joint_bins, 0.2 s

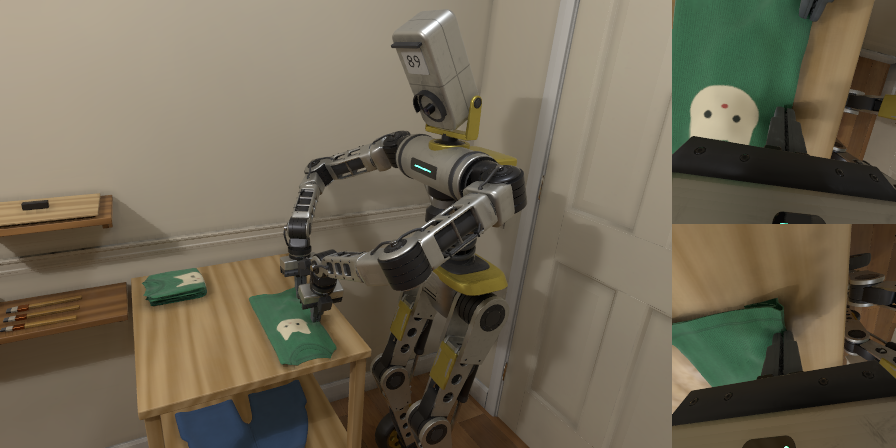R joints 58 48 -91 105 65 -68 148, 381 -183 797, 1 9 -100, -100 -3 -1, 3. L joints 70 15 -107 90 73 -49 -9, 381 -48 800, 0 -34 -94, -100 -2 0, 2. Torso joints 458. Base. Camera 748 950 1488, -36 -86 -36, -93 38 2

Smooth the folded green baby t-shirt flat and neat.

128 128 128 128 128 128 128 14 129 134 128 133 128 128 127 14 128 128 128 128
